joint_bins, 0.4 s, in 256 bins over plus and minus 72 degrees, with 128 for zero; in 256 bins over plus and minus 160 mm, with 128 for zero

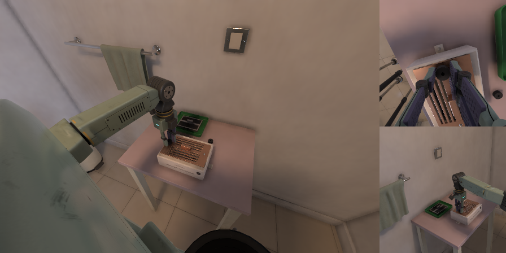R joints -113 103 83 111 75 92 -90, 483 373 100, 0 1 -100, 100 0 0, 25. Torso joints 581. Base. Camera 222 51 556, 58 45 -68, 62 -79 0

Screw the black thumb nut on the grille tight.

130 120 122 128 133 136 218 46 128 128 128 128
